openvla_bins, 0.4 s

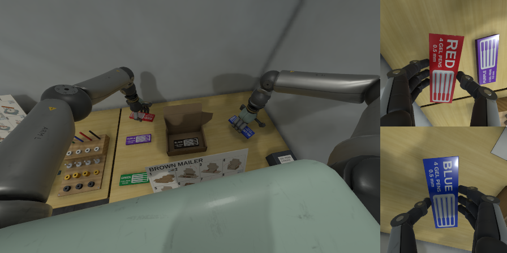R 305 -6 749, 0 53 85, -81 49 -31, 51, tips 0 -33 145, 23 35 147, 0 35 147, -23 35 147. L -314 -71 833, 0 53 85, -20 83 -52, 51, tips 0 34 145, 23 -35 146, 0 -35 146, -23 -35 146. Base. Head -12 58. Camera 1537, 0 -53 -85

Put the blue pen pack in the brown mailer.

79 162 94 128 99 81 73 128 128 128 128 128 128 128 128 128 128 128 128 128 128 128 128 128 128 74 128 128 128 128 128 128 128 128 128 128 128 128 128 128 128 128 128
